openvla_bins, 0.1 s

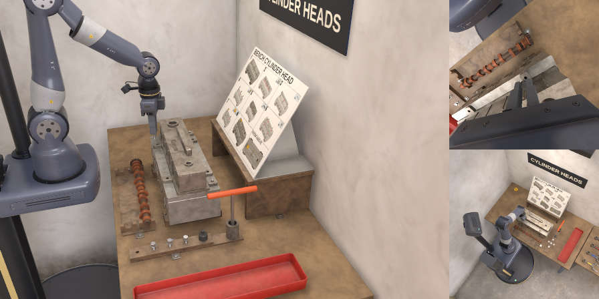R -238 -68 1395, 1 87 48, 0 -49 87, 11. Base. Camera 793, -1 -87 -49

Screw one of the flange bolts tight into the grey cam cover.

128 130 129 128 128 128 0 128 128 128
